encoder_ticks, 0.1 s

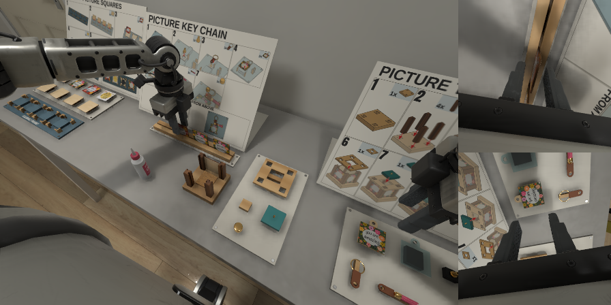R joints 73 49 -69 123 -95 102 -14, 360 -175 141, 0 1 -100, -100 8 0, 40. L joints 80 63 -93 93 -95 78 -63, 452 351 48, 0 0 -100, 100 -7 0, 28. Torso joints 377. Base. Head 25 50. Camera 110 32 459, 58 27 -77, 42 -91 0
2875,2611,1264,3450,965,3210,1885,40,2962,2766,985,3110,965,2937,1327,28,377,0,0,2048,2332,2618

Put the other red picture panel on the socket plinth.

2875,2611,1264,3450,965,3210,1885,40,2963,2766,985,3111,965,2938,1327,0,377,0,0,2048,2331,2618
